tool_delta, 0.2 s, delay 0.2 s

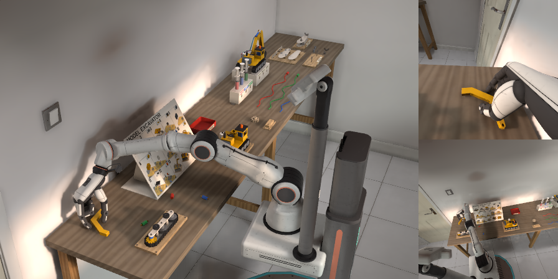R -460 1426 1672, 20 94 -27, -82 1 -57, 24, tips 22 35 176, 22 97 178, 9 62 105, -14 57 94, -30 55 85. Base. Camera 1447, 0 53 85, 100 0 0

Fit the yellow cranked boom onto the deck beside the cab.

R500499501500500500492t500506500i500496500m500500500r500500500l500500500 B500500500
